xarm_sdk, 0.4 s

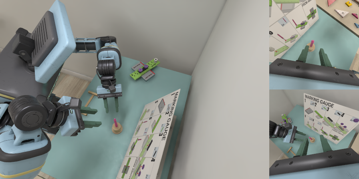R 487 -240 345, 56 32 -76, 49 -87 -1, 40. L 501 -116 159, 13 -60 -79, -98 -21 0, 37. Base. Camera 647 -447 862, -6 55 -84, 99 11 0
right.set_servo_cartesian([487.2, -239.8, 344.7, -179.6, -40.5, 29.2])
right.set_gripper_position(309)
left.set_servo_cartesian([501.4, -116.0, 158.8, 179.9, -37.8, -77.8])
left.set_gripper_position(284)
base.move(0.0, 0.0, 0.0)

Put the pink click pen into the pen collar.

right.set_servo_cartesian([487.7, -239.9, 345.1, -179.7, -40.4, 29.2])
left.set_servo_cartesian([502.4, -120.2, 154.2, 179.9, -38.0, -77.7])
base.move(-0.2, -0.1, 0.0)
